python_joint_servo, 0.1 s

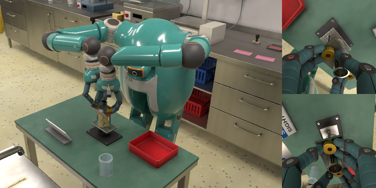R joints 90 44 -61 109 90 -93 -73, 408 -33 154, 4 10 -99, -92 40 0, 17, tips 0 -18 146, 12 17 147, -12 16 147. L joints 106 46 -83 99 -71 81 19, 422 44 153, -10 -7 -99, 59 -80 0, 16, tips 0 17 145, 12 -16 146, -12 -16 146. Torso joints 477. Base. Camera 1246 704 763, -75 -47 -46, -54 84 3
right.servo_j([1.575, 0.759, -1.063, 1.906, 1.574, -1.626, -1.267])
right.gripper.move(0.017)
right.move_thumb(0.000, -0.018, 0.146)
right.move_index(0.012, 0.017, 0.147)
right.move_middle(-0.012, 0.016, 0.147)
left.servo_j([1.856, 0.811, -1.453, 1.722, -1.231, 1.409, 0.328])
left.gripper.move(0.016)
left.move_thumb(0.000, 0.017, 0.145)
left.move_index(0.012, -0.016, 0.146)
left.move_middle(-0.012, -0.016, 0.146)
torso.move(0.477)
base.move(0.000, 0.000, 0.000)

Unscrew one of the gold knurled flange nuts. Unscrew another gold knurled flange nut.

right.servo_j([1.574, 0.759, -1.063, 1.906, 1.575, -1.626, -1.285])
right.gripper.move(0.000)
right.move_thumb(0.000, 0.013, 0.128)
right.move_index(0.012, -0.006, 0.136)
right.move_middle(-0.012, -0.006, 0.136)
left.servo_j([1.857, 0.813, -1.454, 1.725, -1.231, 1.406, 0.343])
left.gripper.move(0.000)
left.move_thumb(0.000, -0.013, 0.128)
left.move_index(0.012, 0.008, 0.135)
left.move_middle(-0.012, 0.008, 0.135)
